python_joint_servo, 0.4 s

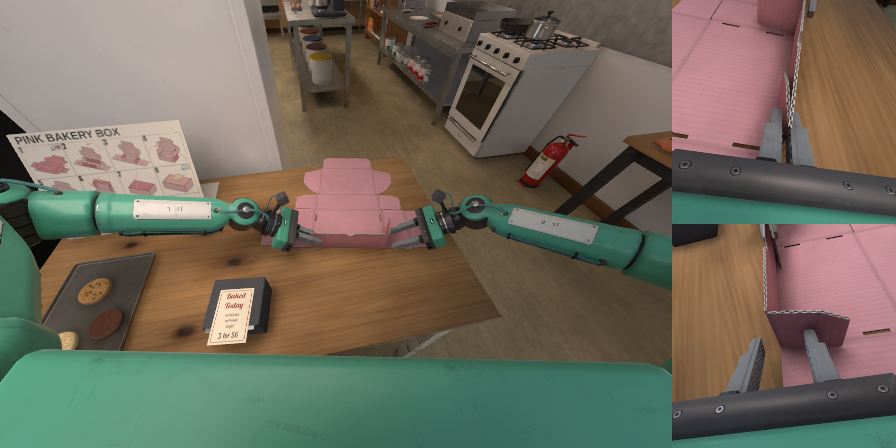R joints 68 62 -92 108 -47 40 -79, 504 -164 45, -2 85 -53, 100 2 0, 42. L joints 83 50 -113 113 -46 19 -70, 496 61 45, 4 -85 -53, -100 -3 -2, 5. Torso joints 589. Base. Camera 131 1 574, 62 1 -78, 2 -100 0
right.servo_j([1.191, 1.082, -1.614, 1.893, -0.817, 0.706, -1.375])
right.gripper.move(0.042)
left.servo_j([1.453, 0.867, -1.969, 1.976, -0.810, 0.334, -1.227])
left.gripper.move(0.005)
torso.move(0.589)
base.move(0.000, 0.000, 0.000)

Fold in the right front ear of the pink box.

right.servo_j([1.215, 0.998, -1.642, 1.908, -0.889, 0.632, -1.264])
right.gripper.move(0.019)
left.servo_j([1.449, 0.865, -1.962, 1.971, -0.805, 0.352, -1.235])
left.gripper.move(0.000)
base.move(0.000, 0.000, 0.001)
